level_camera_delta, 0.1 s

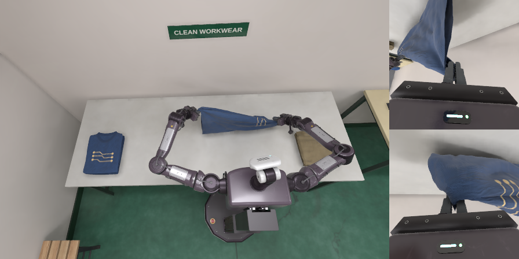R 563 1404 766, -37 74 56, -88 -10 -46, 8. L -26 1231 739, 52 67 53, -71 0 70, 4. Base. Camera 1554, -4 90 44, 100 4 0

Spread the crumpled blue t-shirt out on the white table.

R500515482497497496497 L500520475497500504497 B500500500
